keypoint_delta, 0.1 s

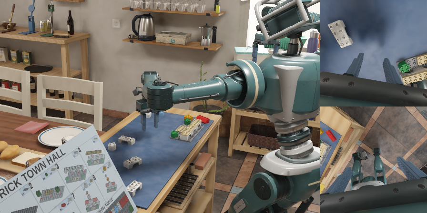R 493 405 1759, 0 100 0, 89 0 46, 110. L -29 647 1510, 1 100 1, 85 -1 53, 48. Base. Camera 722, 1 35 94, 100 -2 0

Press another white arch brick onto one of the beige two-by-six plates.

R500500500 L443505485482500517512498482 B500500500
